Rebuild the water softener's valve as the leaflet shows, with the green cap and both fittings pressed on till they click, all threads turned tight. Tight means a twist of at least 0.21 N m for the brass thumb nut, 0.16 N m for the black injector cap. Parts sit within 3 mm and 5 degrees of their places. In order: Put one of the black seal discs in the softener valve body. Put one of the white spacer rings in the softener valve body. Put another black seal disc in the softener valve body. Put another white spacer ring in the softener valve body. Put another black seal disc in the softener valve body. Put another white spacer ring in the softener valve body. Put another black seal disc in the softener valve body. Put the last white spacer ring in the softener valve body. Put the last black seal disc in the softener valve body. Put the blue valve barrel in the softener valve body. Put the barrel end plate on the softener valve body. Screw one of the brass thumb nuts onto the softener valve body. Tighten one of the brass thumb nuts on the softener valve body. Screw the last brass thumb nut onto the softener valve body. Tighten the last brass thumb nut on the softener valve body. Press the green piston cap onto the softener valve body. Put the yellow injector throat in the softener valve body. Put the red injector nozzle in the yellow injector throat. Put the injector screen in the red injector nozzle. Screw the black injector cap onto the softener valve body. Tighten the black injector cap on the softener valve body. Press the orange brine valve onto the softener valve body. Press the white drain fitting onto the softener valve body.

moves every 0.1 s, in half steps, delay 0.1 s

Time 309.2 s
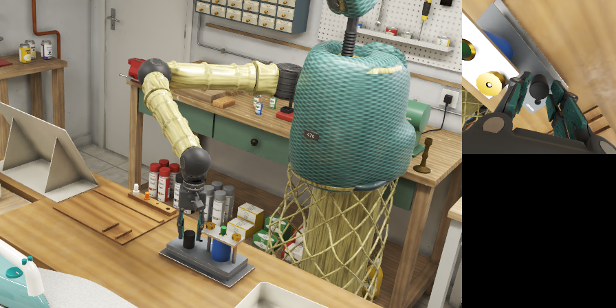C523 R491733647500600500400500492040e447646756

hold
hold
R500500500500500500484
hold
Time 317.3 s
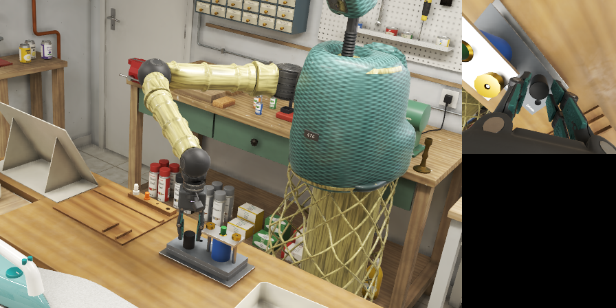C523 R491734647500600500400500492040e447646755

R503498500500480500500
hold
R500500500500500500484
hold
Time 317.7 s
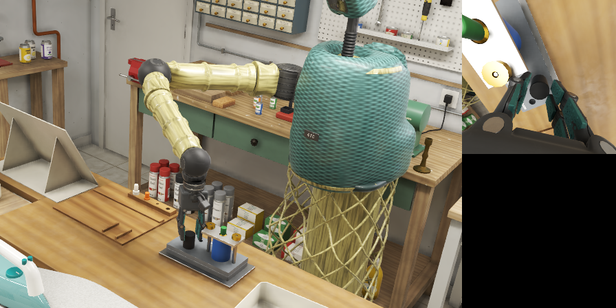C523 R491733647500600500403500475040e447646755

R500500500
hold
hold
hold
R502500501500544500500e499506502
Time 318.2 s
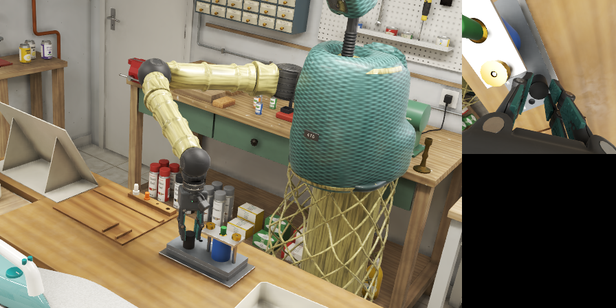C523 R491733647500600500403500475033e447646755

R502500501500588500500
R502500501500602500500e500498500
R503500500500602500500e500500500
R503500500500604500500e500498500
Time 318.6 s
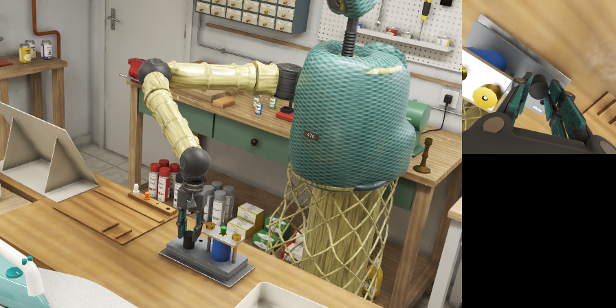C523 R491733647500600500406500535033e447646755

R503500500500604500500e500498500
R503500500500604500500
R503500500500604500500e500498500
R503500500500604500500
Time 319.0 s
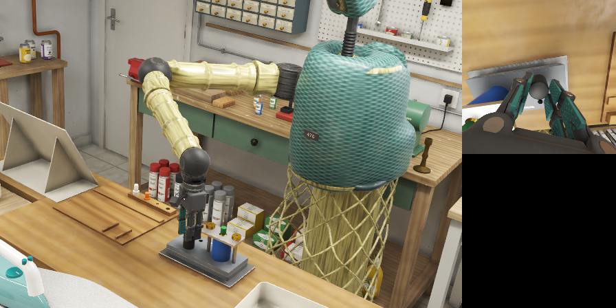C523 R491733647500600500458500591033e447645755

R503500500500604500500e500500500
R503500500500604500500
R503498500500602500500e500500500
R504498498500602500500
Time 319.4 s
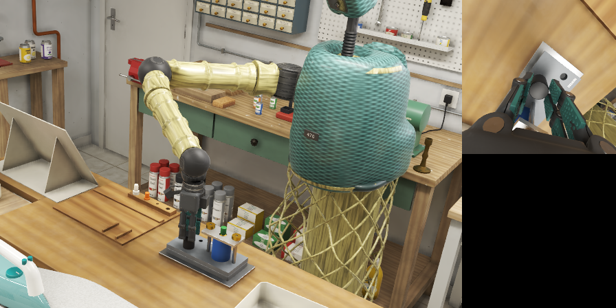C523 R491734648500600500535500594033e447644755

R504498498500602500500e501494498
R504498498500604500500e500500500
R504498498500604500500
R504498498499602502500e501492498
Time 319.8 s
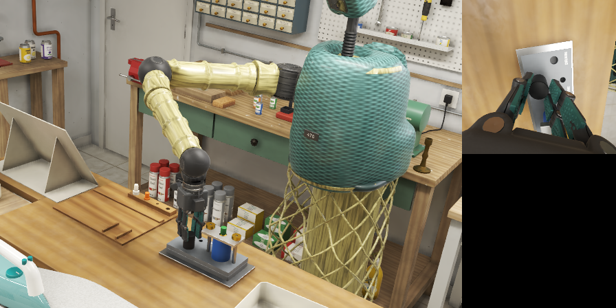C523 R491734648500600500591500542033e447644755

R502498497499602502500e500500500
R502498497500604500500
R501498498499604502500e501492498
R501498498499602502500
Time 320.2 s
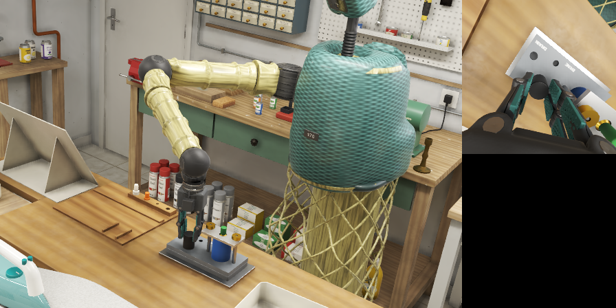C523 R491734648500600500594500466033e447643755

R501498498500602500500e501494498
R501498498500602500500e501496498
R501498498500604500500e501494498
R501498498500602500500e501494498
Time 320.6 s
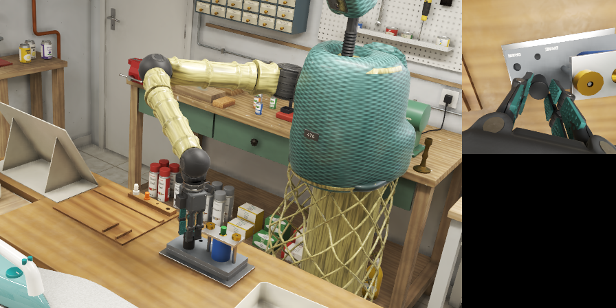C523 R491734647500600500543500410033e448642754

R501498498500602500500e501494498
R501496498500604500500e501494498
R501496498500602500500e502492497
R501496498500602500500e502492497
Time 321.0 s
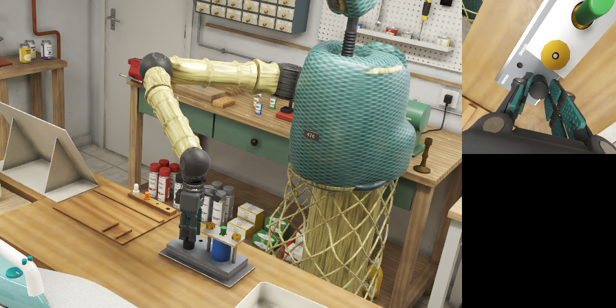C523 R491734647500600500467500406033e448640754

R500496500500596500500
R500496500500560500500e501494498
hold
hold
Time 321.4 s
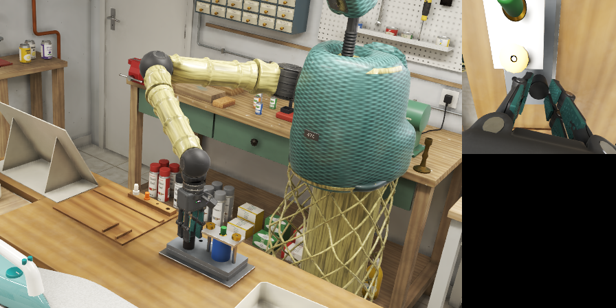C523 R491734647500600500422500437033e448639754

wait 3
R502494501
hold
hold
R502494501502500501510
R502494501502500501507
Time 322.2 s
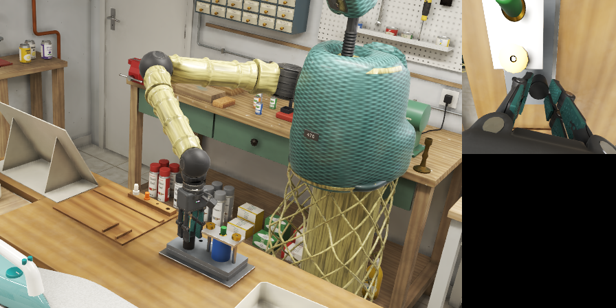C523 R491734647500600500422500437033e448639754

hold
hold
R500502500500494500500
R500504500500484500500
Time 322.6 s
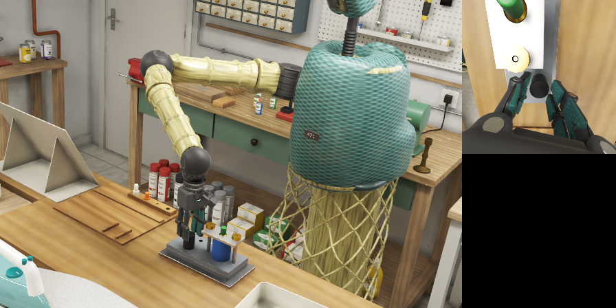C523 R491733647500600500422500437040e448638753

R500502500500460500500e498508503
R500500500500428500500
R500500500500406500500e498510503
R502500501500400500500
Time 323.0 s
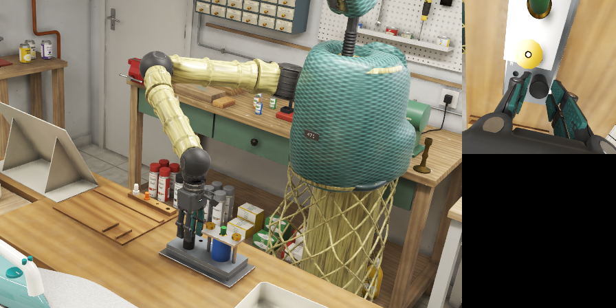C523 R491733647500600500446500416040e448639754

R502502501500400500500e498512503
R501498498500400500500
R500500500501398498500e499506502
R501498498500398500500e498510503
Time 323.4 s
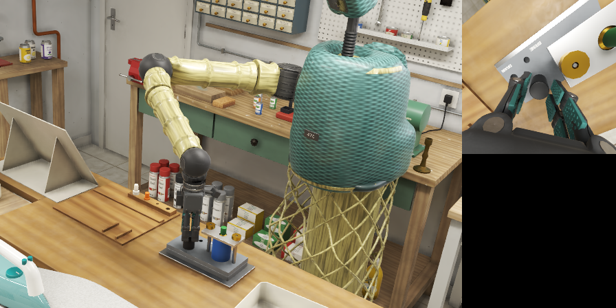C523 R491734648500600500519500402040e448641754

R501500498500400500500
R502500501502400501500e499504502
R502500501502400501500e499506502
R500500500500398500500e499508502
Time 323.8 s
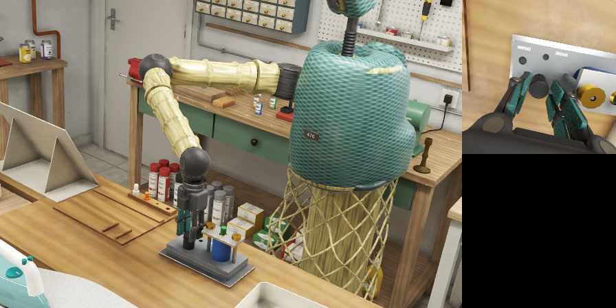C523 R491733647500600500582500442040e448642754

R500498500500398500500e499506502
R500500500500400500500
R501500498500400500500e499506502
R501498498500398500500
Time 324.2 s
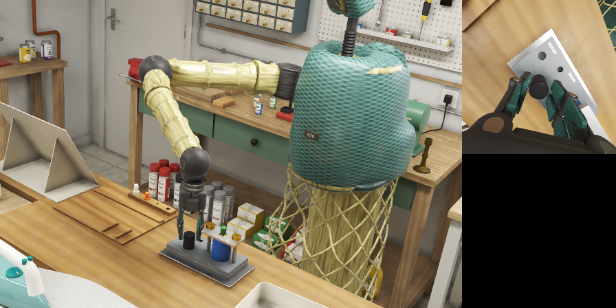C523 R491734648500600500599500515040e447643755

R500500500500400500500e499508502
R500498500500400500500
R502500501500400500500e499508502
R501500498500398500500
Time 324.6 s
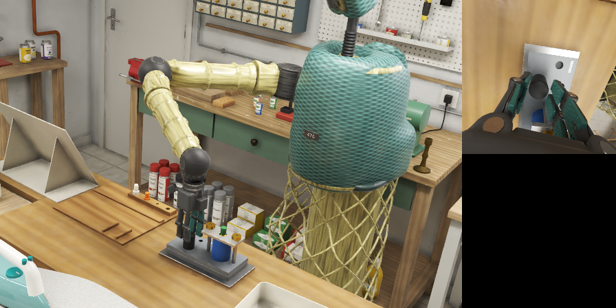C523 R491734648500600500561500580040e447644755

R500502500500400500500e500502500
R500498500500400500500e499508502
R502498501500400500500
R500500500500398500500e499506502
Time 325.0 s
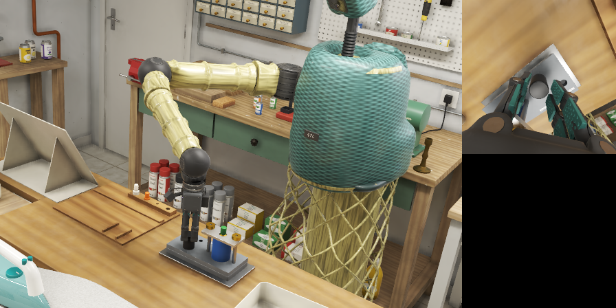C523 R491734648500600500488500599040e447645755

R501500498500398500500
R503500500500416500500e500502500
R500498500500456500500
R502500501500486500500
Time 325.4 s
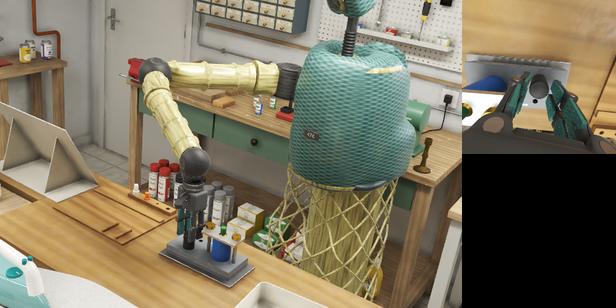C523 R491733647500600500426500567040e447646755

hold
R500500500500500500484
R500500500
hold
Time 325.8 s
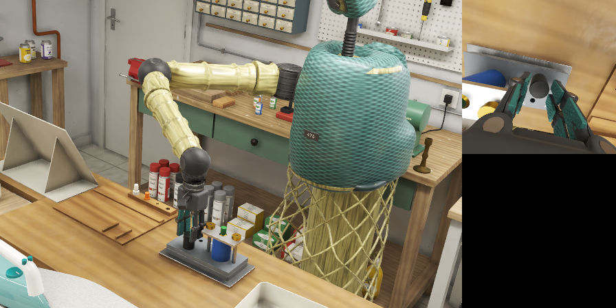C523 R491734648500600500422500562040e447646756

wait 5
R502502501
R503504500
hold
hold
R502504501500542500500e499506502
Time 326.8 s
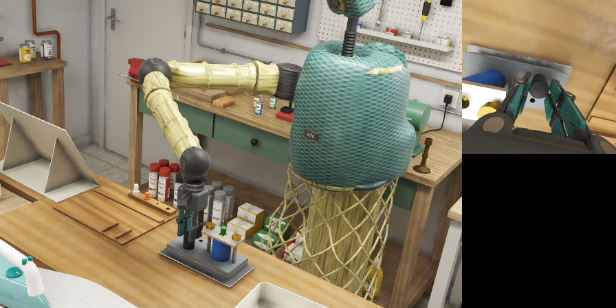C523 R491734648500600500422500562033e447646755

R502504501500584500500
R502504501500598500500e500500500
R502504501500598500500
R502504501500600500500e500500500
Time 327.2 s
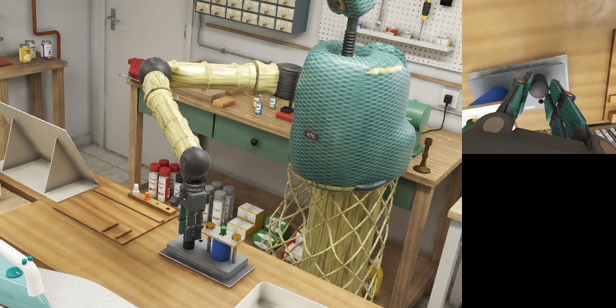C523 R491734647500600500452500588033e447645755

R502504501500600500500e500500500
R502504501500600500500e500500500
R502504501500600500500e500500500
R502504501500600500500e500500500
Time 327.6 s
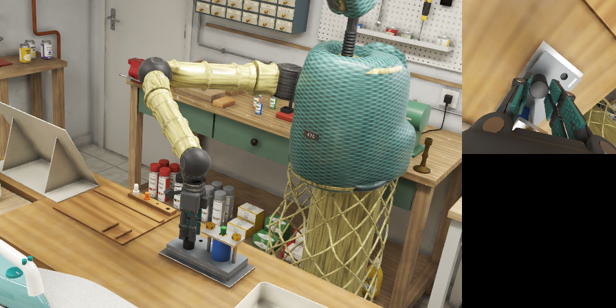C523 R491734647500600500533500594033e447645755

R502504501500600500500
R502504501500598500500e500498500
R502502501500600500500e500500500
R502502501500600500500e500500500
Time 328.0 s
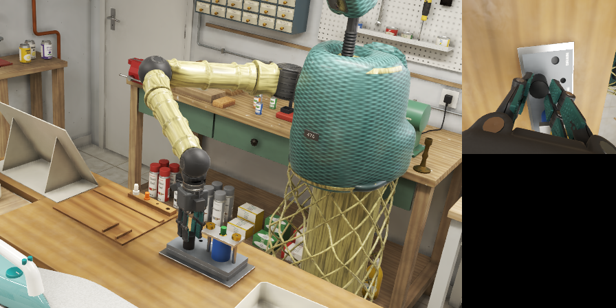C523 R491734647500600500588500547033e447644755

R502502501500600500500
R502502501500600500500e500498500
R502502501500598500500
R502502501500600500500e501496498
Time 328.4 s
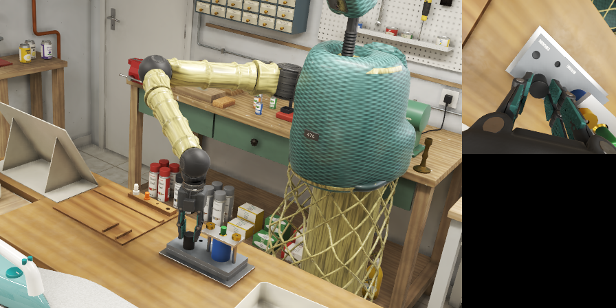C523 R491734647500600500597500474033e447643755

R502502501500600500500e501496498
R502502501500598500500e500500500
R502502501500592500500
R502502501500560500500
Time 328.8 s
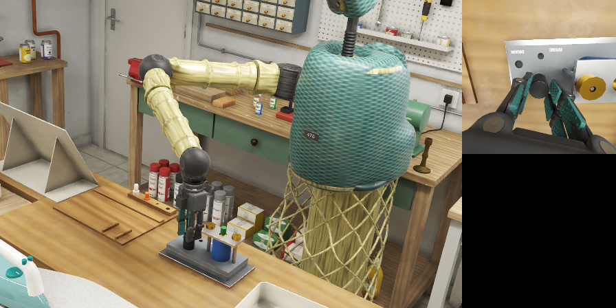C523 R491734647500600500554500416033e448642755

hold
hold
hold
R502502501500504500510
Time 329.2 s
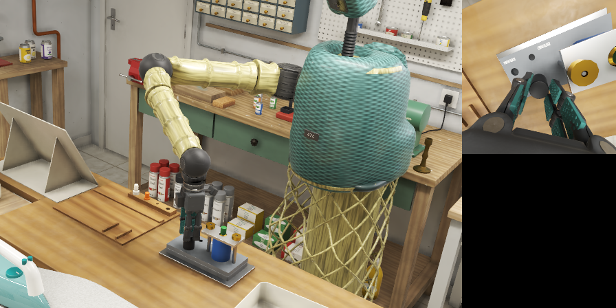C523 R491734647500600500531500405033e448641754

R502502501500504500508
hold
R501498498
R501484498e500500500
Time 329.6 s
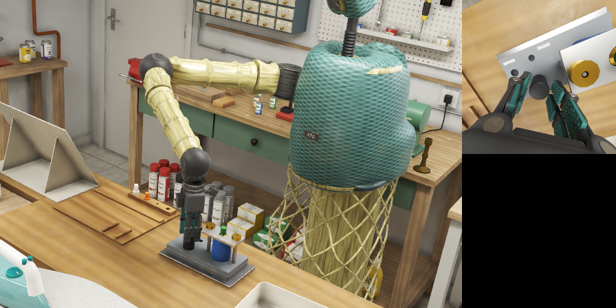C523 R491734648500600500530500405041e448641754

R501462498e499490504
R499436502e500470510
R498412503500498500500e501454516
R495416514500488500500e498462523
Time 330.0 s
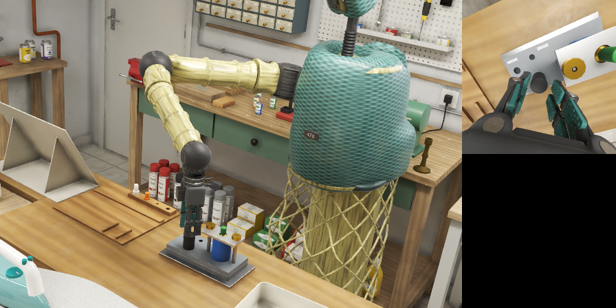C523 R491726648500600500529500404041e448638756

R485444529502476501500e490476540
R477474543503466500482e485490549
R475488546501462498500e485498549
R475496546501462498500e485504549
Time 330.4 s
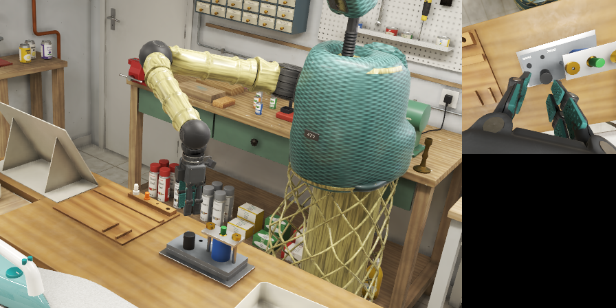C523 R488713653499600500545500411038e446632764

R478500546500464500500e486504552
R478500546500464500500e488506549
R475500546502462501500e489506547
R475500546502462501500e490506550
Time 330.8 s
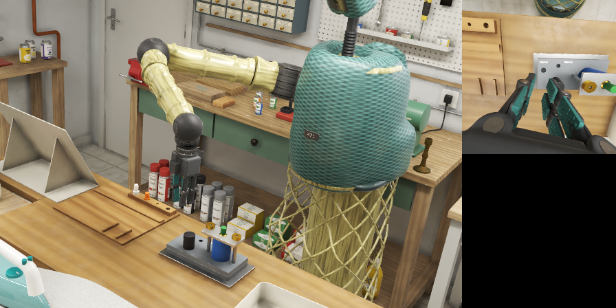C523 R483713664500600499568500427023e443633775

R477500548501464498500e491504551
R475498546501464498500e493506550
R475498546500464500500e493506552
R476500545500464500500e494508551
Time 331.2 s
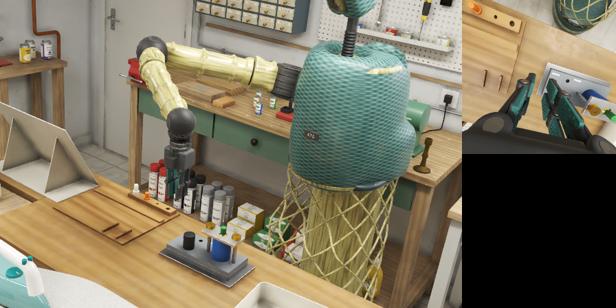C523 R477713674500600500586500449023e440634787

R478500546502462501500e497504548
R478500546502462501500e497506550
R476498545500464500500
R478500546500464500500
